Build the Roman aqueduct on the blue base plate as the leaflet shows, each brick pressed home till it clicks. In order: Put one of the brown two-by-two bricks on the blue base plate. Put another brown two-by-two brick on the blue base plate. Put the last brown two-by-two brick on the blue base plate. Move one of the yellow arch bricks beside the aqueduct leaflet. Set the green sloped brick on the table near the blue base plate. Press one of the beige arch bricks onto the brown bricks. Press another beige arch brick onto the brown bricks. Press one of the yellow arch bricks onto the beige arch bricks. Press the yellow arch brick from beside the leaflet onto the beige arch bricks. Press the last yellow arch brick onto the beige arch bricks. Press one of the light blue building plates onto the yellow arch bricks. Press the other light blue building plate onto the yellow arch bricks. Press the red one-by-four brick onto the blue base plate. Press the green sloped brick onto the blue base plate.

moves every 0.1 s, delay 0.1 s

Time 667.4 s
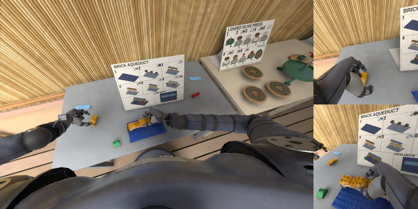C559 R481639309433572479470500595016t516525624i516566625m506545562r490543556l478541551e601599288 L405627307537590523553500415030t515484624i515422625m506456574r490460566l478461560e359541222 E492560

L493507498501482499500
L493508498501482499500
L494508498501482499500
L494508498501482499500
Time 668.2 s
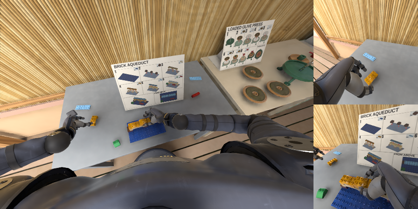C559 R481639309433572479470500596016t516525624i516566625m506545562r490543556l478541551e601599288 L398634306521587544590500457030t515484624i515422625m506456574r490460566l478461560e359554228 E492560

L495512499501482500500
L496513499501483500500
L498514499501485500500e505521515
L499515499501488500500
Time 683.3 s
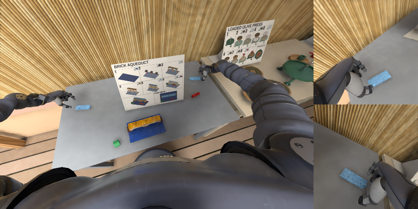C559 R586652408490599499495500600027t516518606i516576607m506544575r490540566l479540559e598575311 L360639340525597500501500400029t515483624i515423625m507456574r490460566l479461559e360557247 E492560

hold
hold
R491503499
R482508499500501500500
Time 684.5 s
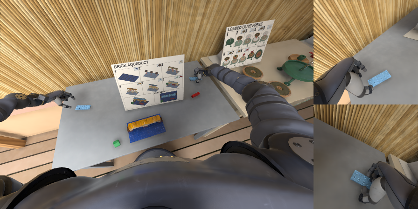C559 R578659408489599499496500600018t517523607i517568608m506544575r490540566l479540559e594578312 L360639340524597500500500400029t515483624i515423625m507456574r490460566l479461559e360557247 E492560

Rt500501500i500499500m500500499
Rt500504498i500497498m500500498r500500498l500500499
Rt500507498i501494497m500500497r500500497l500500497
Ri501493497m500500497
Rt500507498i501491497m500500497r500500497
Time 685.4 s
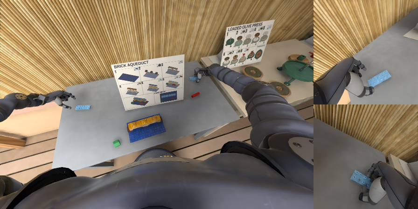C559 R578659408489599499496500600016t517525607i517567608m506544569r490540561l479540555e594578312 L360639340524597500500500400036t515488625i515417626m507456574r490460566l479461559e360557247 E492560

Rm500500497r500501497l500500498 Lt500517497
hold
Rt500507497m500500497l500501498
Rm500501498r499501499
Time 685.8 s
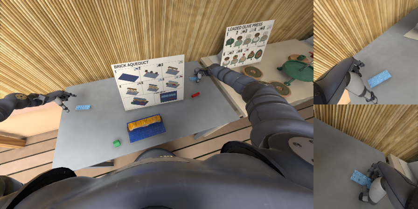C559 R578659408490599499496500600016t517525607i518567608m506544565r491541558l479541552e594578312 L360639340524597500500500400069t515512623i515398625m507456574r490460566l479461559e360557247 E492560

R499499500 L500501500t500497501i500504500
R499492500500499500500 L500507500t500489501i500511500
R500482499500498500500m500501499r500501499l500500499 L500514500t500489501i500510500
R499473492500497500500 L500521500t500489500i500506498
R496470481500496500500 L500524500t500491496i500508488
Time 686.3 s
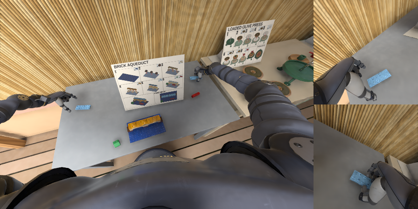C559 R578655408490599499494500600016t517525607i518567608m506545563r490542557l478542551e596576311 L360643339524597500500500400055t515503625i515409626m507456574r490460566l479461559e361558248 E492560

R493473467500496500500e537477478 L500520500t500489489i501511482
R490480456500496500500e537478473 L500513499t501488483i501510484
R489486451500495500500 L500506499t501490486i501502492
R488490449499495500500 Lt500495493i500502499
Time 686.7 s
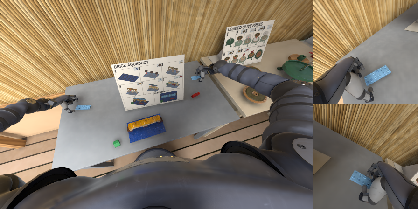C559 R575643395491600500489499599016t517525607i518567608m506546563r490542556l478542551e612566302 L360651340524597500500500400034t516488614i516422609m507456574r490460566l479461559e362563250 E492560

R487491449499496500500 Lt499500501i500502500
R485492450499496500500 Lt500497500i501506499m500500498r500500499l500500499
R480493452499497501500 L500500500t500497499i500501500m499500500r500500501l501500500
R475494454499498501500 Lt501494497i500502499m500500499r500500499l500500499
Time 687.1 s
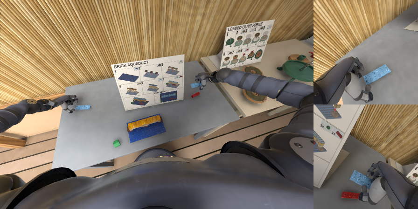C559 R570639375491600499483499599016t517525607i518567608m506546563r490542556l478542551e623562289 L360652339524597500500500400029t516484609i516424608m507456574r490460566l479461559e362563251 E492560

R470494458 Lt500500499i499498501m500500501r500500501l500500501
R465495462
R461496467 Lt500503500i500498501
R457497472499501501500e491511513 Li500499500
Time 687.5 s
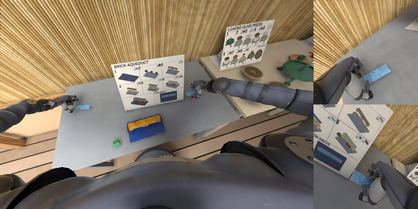C559 R556636354491600498481500598016t517525607i518567608m506546563r490542556l478542551e626561283 L360652340524597500500500400025t516481607i516425608m506456574r490460566l478461559e362563251 E492560

R454498476499503501500e485516520
R453498480499503501500e480522523
R452498481500503501500e475525525
R451499481500502501500e470527526
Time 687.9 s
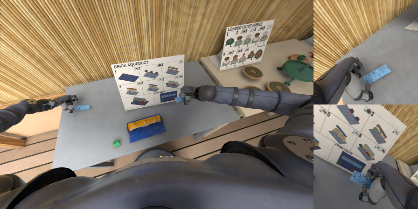C559 R539635343490599498483500599016t517525607i518567608m506546563r490542556l478542551e620569291 L360652340524597500500500400027t516482606i516424608m506456574r490460566l478461560e362563251 E492560

R452499480e466526526
R453498479e463526524
R453497478e459525523
R453497476499499500500e457523521
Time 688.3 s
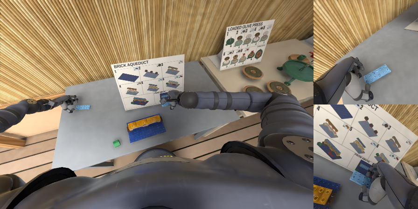C559 R517634335488599498486500599016t517525607i518567608m506546563r490542556l478542551e605580302 L360652340524597500500500400027t516482606i516424608m506456574r490460566l478461560e362563250 E492560

R454497475500497500500e455521518
R455498473500495500500e454520514
R456498472500495500500e453518511
R457498472500494499500e451516508
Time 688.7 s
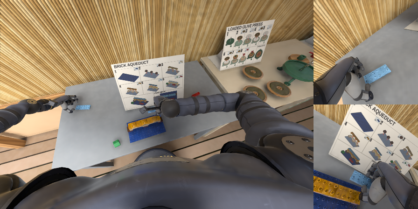C559 R496633324488599498483500599016t517525607i518567608m506546563r490542556l478542551e585590310 L360652339524597500500500400027t516482606i516424608m506456574r490460566l478461560e362563250 E492560

R457499472500494499500e450514505
R458502472500494499500e452512502
R465508477500495500500e462511498
R475514483500496500500
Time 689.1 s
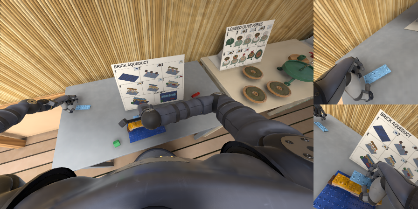C559 R477633311490599497474501597016t517525607i518567608m506546563r490542556l478542551e563596313 L360652339524597500500500400027t516482606i516424608m506456574r490460566l478461560e362563251 E492560

R487516491
R497514497
R501509500
hold
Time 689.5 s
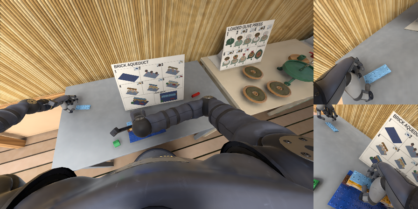C559 R468639305490599496470501595016t517525607i518567608m506546563r490542556l478542551e556600310 L360652340524597500500500400027t516482606i516424608m506456574r490460566l478461560e362563251 E492560

hold
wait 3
R500499499
hold
hold
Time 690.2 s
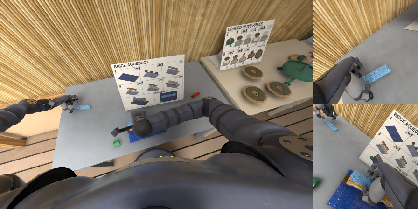C559 R468640305490599496470501595016t517525607i518567608m506546563r490542556l478542551e556600310 L360652340524597500500500400027t516482606i516424608m506456574r490460566l478461560e362563250 E492560

hold
R501502500500501501500
R502504500500502501500
R502504500500502501500
R501504500
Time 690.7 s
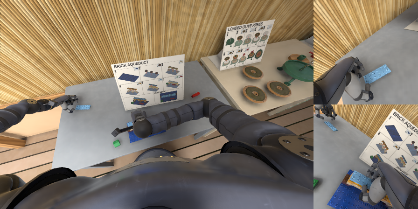C559 R468641305489599496471500596016t517525607i518567608m506546563r490542556l478542551e557601309 L360652340524597500500500400027t516482606i516424608m506456574r490460566l478461560e362563250 E492560

hold
hold
R501503500 L510504501500497500500
R501504500 L520508502500496500500
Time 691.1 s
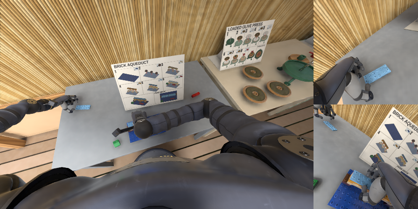C559 R468641305488599497472500596016t517525607i518567608m506546563r490542556l478542551e557601309 L360652340524597500500500400027t516482606i516424608m506456574r490460566l478461560e362563251 E492560

L520512502500497500500
Rt500505498i500493497r500501500 L515514501t500496500i500504500
R500502500t500502499i500497499r500501500 L508512500i501505500
R500500500t500499500i500501500r500499500 L503508500t501496500i501505500e502502503
